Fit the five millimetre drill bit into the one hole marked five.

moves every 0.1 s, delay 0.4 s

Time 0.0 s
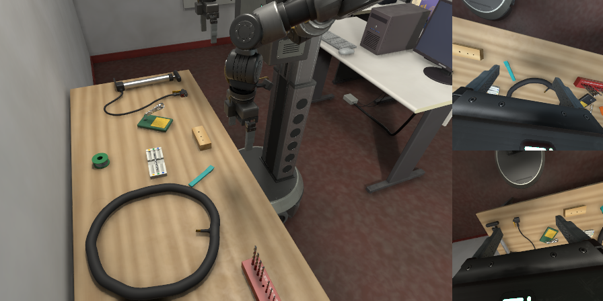C543 R484617532500600500537500407110e448536582 L512641412500600500536500407110e567542416

hold
B500500503
B500500509
B500500519
B500500529
L502500499 B500500539
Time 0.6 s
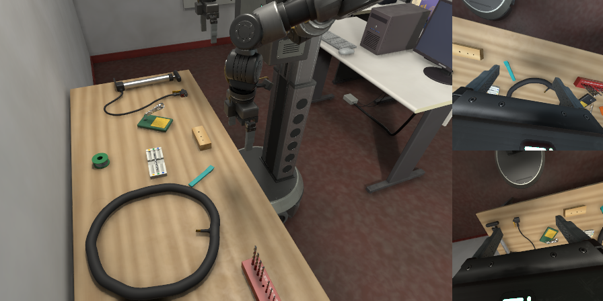C543 R484617532500600500537500407110e448536582 L512641412500600500537500407110e567542416

B500500547
L502500500 B500500554
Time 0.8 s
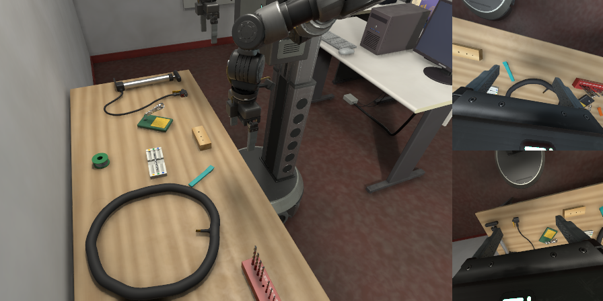C543 R485617530500600500539500408110e448536579 L515641411500600500539500408110e570542416

R501500500 B500500561
B500500567
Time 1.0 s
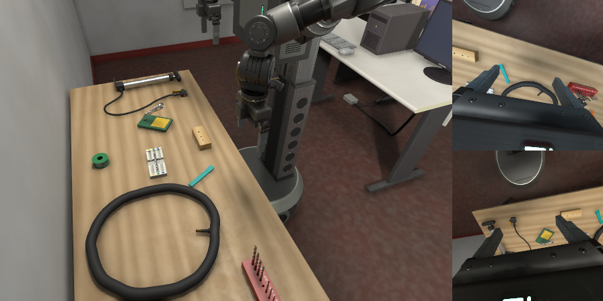C543 R487617526500600500544500410110e447536573 L524641409500600500544500410110e579542417

B500500572
L501500500 B500500577
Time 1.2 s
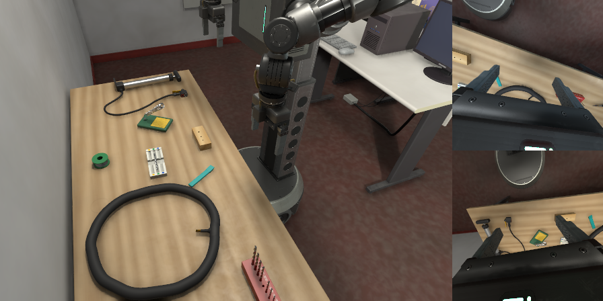C543 R490617521500600500551500414110e447536564 L537641407500600500551500414110e591542419

B500500580
B500500583
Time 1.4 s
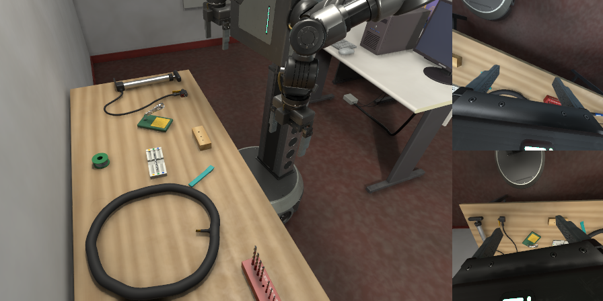C543 R495617514500600500559500419110e447536553 L552641406500600500559500419110e605542423

B500500582
L500499501 B500500583
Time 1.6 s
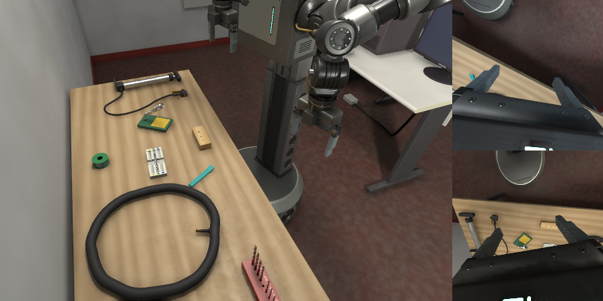C543 R501617508500600500568500427110e449536541 L570641406500600500568500426110e620542430

B500500581
B500500579
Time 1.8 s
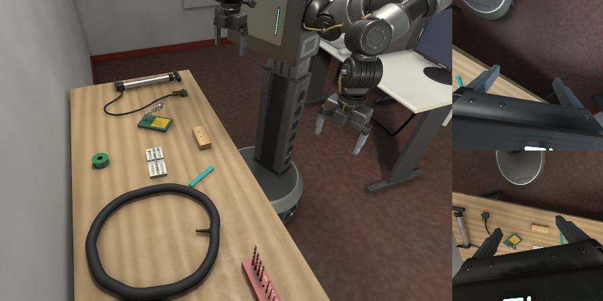C543 R506617503500600500574500433110e451536534 L585641408500600500574500433110e629542434

B500500574
B500500569
